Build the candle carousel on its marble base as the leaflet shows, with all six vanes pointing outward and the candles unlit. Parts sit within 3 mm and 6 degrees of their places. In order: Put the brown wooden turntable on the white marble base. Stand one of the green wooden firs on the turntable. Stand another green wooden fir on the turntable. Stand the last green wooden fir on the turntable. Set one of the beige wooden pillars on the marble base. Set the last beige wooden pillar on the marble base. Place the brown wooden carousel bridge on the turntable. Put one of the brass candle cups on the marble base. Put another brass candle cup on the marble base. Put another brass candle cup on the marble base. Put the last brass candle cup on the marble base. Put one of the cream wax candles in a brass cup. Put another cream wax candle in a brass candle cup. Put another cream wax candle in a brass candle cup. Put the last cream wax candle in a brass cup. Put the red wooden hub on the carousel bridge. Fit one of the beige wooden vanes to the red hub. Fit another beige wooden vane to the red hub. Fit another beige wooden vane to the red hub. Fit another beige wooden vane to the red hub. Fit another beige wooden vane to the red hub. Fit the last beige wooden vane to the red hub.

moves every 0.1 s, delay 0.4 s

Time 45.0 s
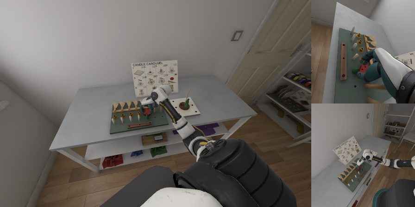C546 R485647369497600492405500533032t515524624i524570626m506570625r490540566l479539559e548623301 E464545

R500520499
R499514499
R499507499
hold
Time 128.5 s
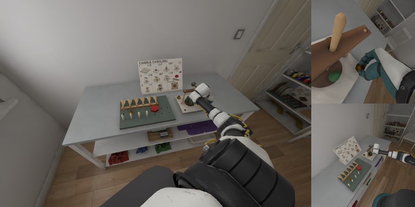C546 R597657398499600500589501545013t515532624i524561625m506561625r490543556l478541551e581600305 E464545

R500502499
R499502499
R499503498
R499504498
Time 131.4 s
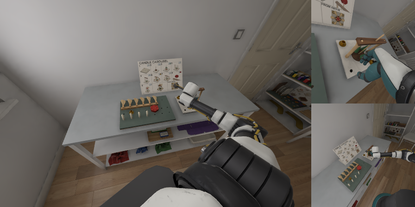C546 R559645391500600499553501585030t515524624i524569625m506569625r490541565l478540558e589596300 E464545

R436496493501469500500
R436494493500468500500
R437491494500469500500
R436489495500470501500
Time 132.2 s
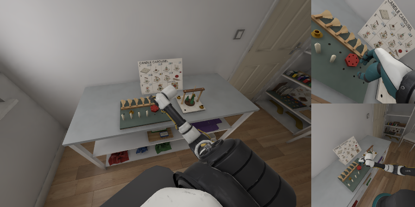C546 R508646384501600499470501595030t515524624i524569625m506569625r490540566l478539560e554624297 E464545

R441513497501467500500
R444522498500468501500
R455527498500478501500
R469526499501489501500
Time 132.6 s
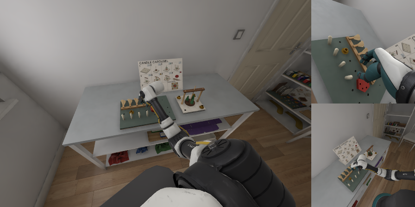C546 R477643383501600499426501567030t515524624i524569625m506569625r490540566l478539560e530624301 E464545

R485519498501495500500
R497509498
R501503499
R501501499
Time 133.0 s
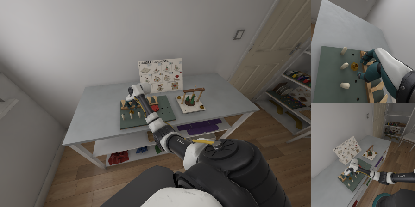C546 R457651382501600499406501535030t515524624i524569625m506569625r490540566l478539560e512618305 E464545

R500500499
hold
hold
hold
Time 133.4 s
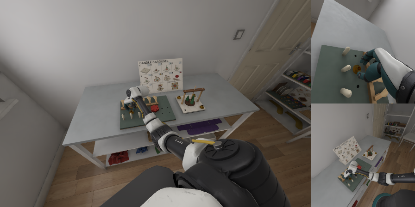C546 R453657382500600500405500531030t515524624i524569625m506569625r490540566l478539560e508617305 E464545

R501504499
R501509499
R500510499
R500507499
R500504498
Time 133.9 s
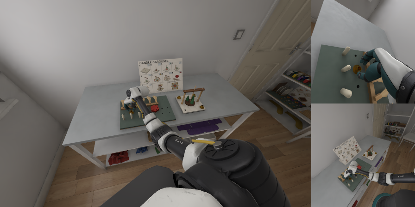C546 R453657382500600500405500531030t515524624i524569625m506569625r490540566l478539560e509617305 E464545

hold
hold
hold
R500499499t500505500i500496500m500495500
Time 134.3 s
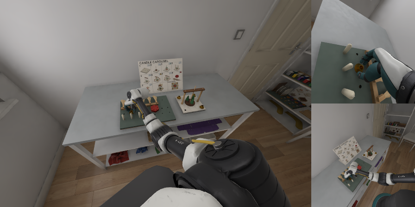C546 R453662382501600500405501531030t515524624i524569625m506569625r490540566l478539560e509617305 E464545

hold
R500499499t500505500i500496500m500495500
Rt500505500i500496500m500495500
Rt500504500i500496500
Rt500504500i500496500
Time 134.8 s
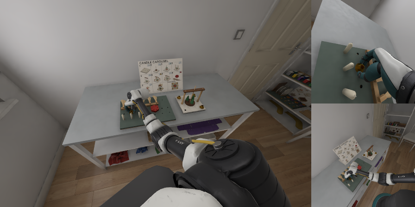C546 R453663382501600500405500531026t515526624i524567625m506567625r490540566l478539560e509618305 E464545

Rt500504499i499500500r500500499l501500499
R500497498t501508497i499498499m500497498r500500497l501501498
R500488498t501510497i499497499m500496498l501500497
R501477499500501501500i500495498r500500497l501500497
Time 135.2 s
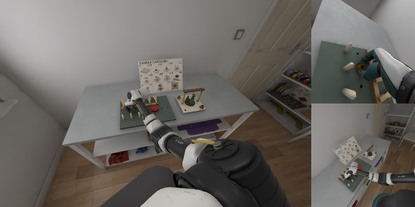C546 R453663382501600500405500531017t515530625i524563625m506562625r490540566l478539560e509617305 E464545

R510468500500505500500i500494499m500496499r500500497l501500497
R523465500500510500500m499495499r500500497
R539466501500521500500t501510497i499493498m499495498r500500497l500500498
R552470502500530500500t501512497r500500497l500500498
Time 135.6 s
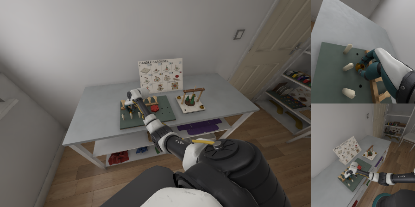C546 R453661382501600500405500531014t515533624i523563625m506561625r490540564l479539558e509618305 E464545

R561480503500533500500i498492497m500495498l500500498
R564490503500533500500m500496499r500501498l500501498
R565496503499534500500t501511497i499493498r500501498
R566497503499534500500t501510497i499494499m500497499l500501499
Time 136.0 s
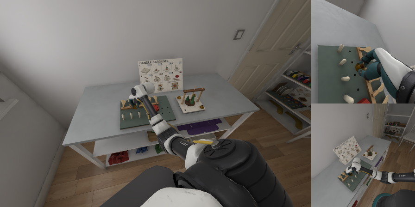C546 R466646383500600500415500553013t515533624i524562625m506559625r490540560l479539554e517621304 E464545

R565497503500534499500t501509497i499495499r500501499l500501499
R565495503500535499500t500508498m500498499
R565493503500535500500t500506498i499495498r499502499l500501499
R565493504500535500500i499496499l500501500
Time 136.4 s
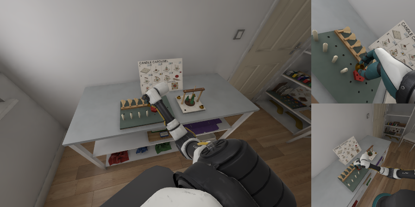C546 R493642385500600500451500587013t515533624i524562625m506559625r490540558l479540552e538625300 E464545

R565499505500534500500t501505499m501498500r500501500l500500501
R564508505499532499500t501507498i499495498m500498499
R561518505499529499500m500498499
R556525505500525500500
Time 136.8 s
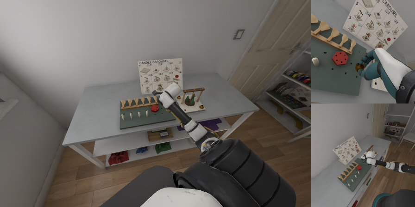C546 R522641387500600500500500600013t515532624i524562625m506559625r490542557l478541551e562620298 E464545

R546526505501517500500t501508498m500498499
R534523504501508500500t501511497i499493498m500496498l501500499
R519516502500503499500r499501499
R506509500t501512496l500501499
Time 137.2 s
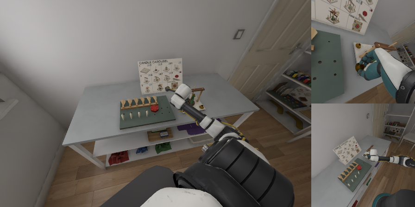C546 R549647390500600499545501589014t515532624i523562625m506559625r490542557l478541552e579609299 E464545

R499504499
Rt501511497
R499499499i499492498m500496499
hold
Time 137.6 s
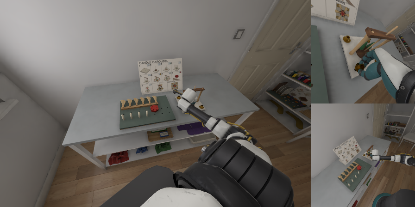C546 R562656391500600499555501583013t515533624i523562625m506559624r490543556l479541551e584605297 E464545

hold
hold
Rt501509498i499495499m500498499
Rt500508498
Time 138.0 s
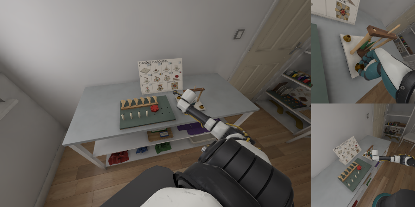C546 R562657391500600499555500584013t515533624i524562625m506559625r489543556l478542551e583607296 E464545

Rt500507498
Rt500506498i499495498m500498499
Rt501505499i499496499m500499500r500499501l501499501
Rt501504499r500499502l501499502
Rt501506498i499495498
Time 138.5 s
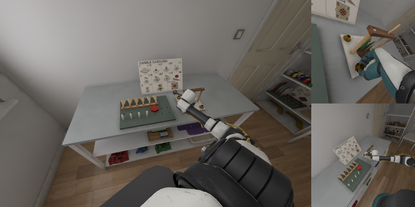C546 R562657391500600499555500584013t515533624i524563626m506559625r489543556l478542551e583607296 E464545

Rm500498499
Rt501505499i500496499
Rt501508499i499495499
Rt502511497i499493498m500497498r500500499l500500499
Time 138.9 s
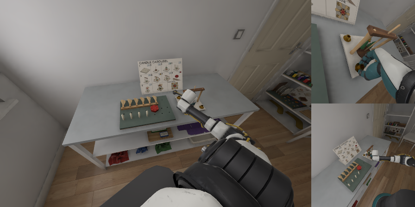C546 R562657391500600499555500584014t514532624i524562626m506560625r490542557l478541552e583607296 E464545

hold
Rt501508498i499495498m500498499r500501498
Rt501506499m500499500r500501499
hold
